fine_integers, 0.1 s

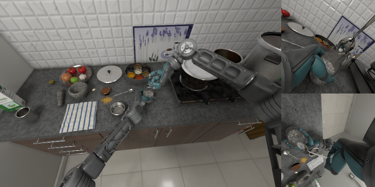R 593 -180 250, 49 77 -41, -79 19 -59, 0, tips 18 39 106, 19 52 108, 7 45 63, -10 43 56. L 651 -224 60, 25 -89 -38, -96 -27 0, 68, tips 15 -6 125, 21 -91 128, 4 -87 125, -13 -88 122. Base. Camera 231 -24 657, 58 -19 -79, -32 -95 0
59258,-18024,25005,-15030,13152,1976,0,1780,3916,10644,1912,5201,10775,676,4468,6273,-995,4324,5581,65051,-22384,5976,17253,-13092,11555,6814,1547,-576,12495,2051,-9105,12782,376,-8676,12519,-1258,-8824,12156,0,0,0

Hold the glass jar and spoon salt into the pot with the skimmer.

59608,-18078,22579,-14900,13385,2188,0,1878,4926,10026,2005,4420,10359,672,4470,6289,-1071,4290,5518,65057,-22375,5980,17254,-13076,11530,5368,1650,-3868,12095,2057,-8230,12883,393,-7076,12225,-1255,-8604,12158,-3,-10,0
